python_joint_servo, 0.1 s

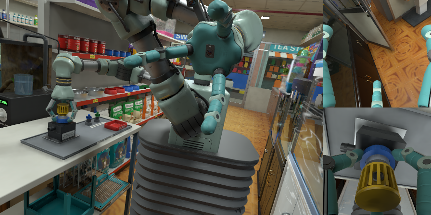R joints 102 4 -99 58 -110 108 -41, 596 -10 104, 0 0 -100, -52 -86 0, 50, tips 0 -33 145, 28 18 145, -29 16 145. L joints 139 14 25 144 47 127 112, 68 552 418, 37 87 -34, 92 -39 0, 142, tips 0 82 147, 71 -41 147, -71 -41 147. Torso joints 295. Base. Camera 49 831 433, 13 -96 -23, -98 -17 14
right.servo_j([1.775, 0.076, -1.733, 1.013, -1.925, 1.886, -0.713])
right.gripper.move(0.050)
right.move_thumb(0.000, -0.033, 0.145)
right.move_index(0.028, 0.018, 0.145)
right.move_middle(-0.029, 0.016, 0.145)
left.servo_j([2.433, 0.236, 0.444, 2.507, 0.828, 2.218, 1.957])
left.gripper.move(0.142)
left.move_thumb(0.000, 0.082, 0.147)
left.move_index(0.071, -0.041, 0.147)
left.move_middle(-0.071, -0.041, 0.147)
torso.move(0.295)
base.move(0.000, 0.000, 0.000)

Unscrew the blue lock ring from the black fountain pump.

right.servo_j([1.797, 0.073, -1.781, 1.010, -1.866, 1.853, -1.314])
right.gripper.move(0.035)
right.move_thumb(0.000, -0.001, 0.130)
right.move_index(-0.009, -0.007, 0.121)
right.move_middle(0.010, -0.005, 0.120)
